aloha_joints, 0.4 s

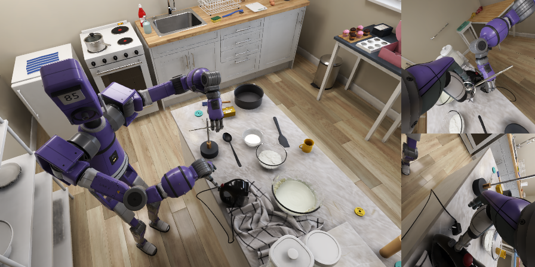R joints 77 -2 -64 60 74 -72 -92, 517 151 126, 48 13 -87, -65 71 -25, 96, tips 15 -12 123, 21 104 125, 4 106 125, -13 107 122. L joints 91 61 -47 93 101 -89 -22, 471 270 370, 0 0 -100, -57 82 0, 14, tips 14 -30 124, 21 -55 125, 4 -64 124, -12 -56 121. Torso joints 515. Base. Camera 820 -461 1209, -34 59 -73, 90 43 -7
[1.590, 1.068, -0.824, 1.626, 1.765, -1.545, -0.389, 0.15, 0.014, -0.030, 0.124, 0.021, -0.055, 0.125, 0.004, -0.064, 0.124, -0.012, -0.056, 0.121, 1.350, -0.032, -1.116, 1.055, 1.293, -1.264, -1.611, 1.00, 0.015, -0.012, 0.123, 0.021, 0.104, 0.125, 0.004, 0.106, 0.125, -0.013, 0.107, 0.122, 0.515, 0.000, 0.000, 0.000]

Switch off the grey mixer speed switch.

[1.590, 1.067, -0.824, 1.624, 1.765, -1.545, -0.390, 0.00, 0.018, -0.048, 0.119, 0.020, -0.041, 0.119, 0.004, -0.063, 0.123, -0.012, -0.054, 0.120, 1.328, -0.036, -1.121, 1.035, 1.284, -1.239, -1.630, 1.00, 0.015, -0.012, 0.123, 0.021, 0.106, 0.125, 0.004, 0.106, 0.125, -0.013, 0.107, 0.122, 0.515, 0.000, 0.000, 0.000]
